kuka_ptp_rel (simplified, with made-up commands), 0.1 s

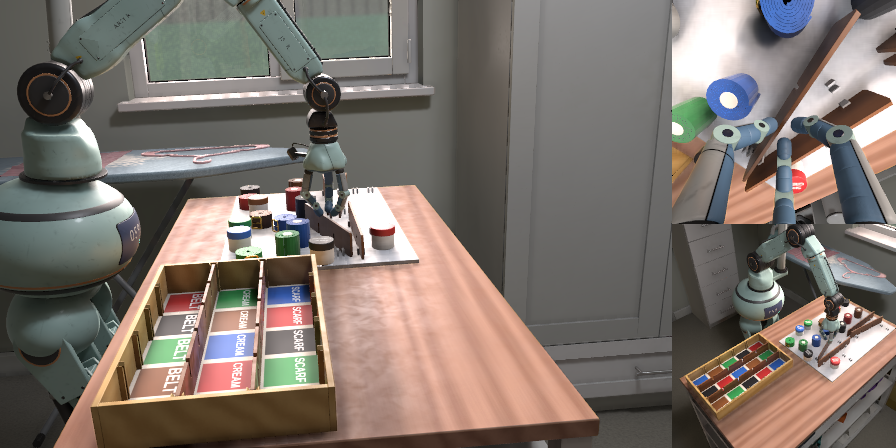R joints -4 41 100 0 34 -15, 508 35 79, 0 1 -100, 95 33 0, 19, tips 0 -17 147, 15 9 147, -15 9 147. Torso joints 314. Base. Camera 441 -1333 475, 6 95 -30, 100 -8 -4

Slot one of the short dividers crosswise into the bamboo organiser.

PTP_REL {A1 0.04, A2 1.03, A3 -0.10, A4 0.01, A5 -0.93, A6 -0.05}
GRIP(19.8)
